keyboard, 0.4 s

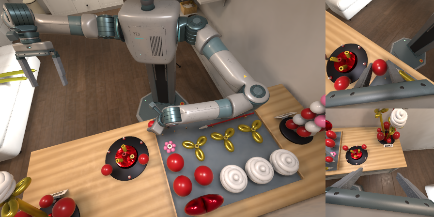R -532 486 447, 1 87 -50, -100 0 -2, 128. L -105 761 357, -43 87 25, 49 -1 87, 51. Base. Camera 882, -5 85 52, 100 6 0

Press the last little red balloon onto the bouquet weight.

L> a92 f20 s14 x2
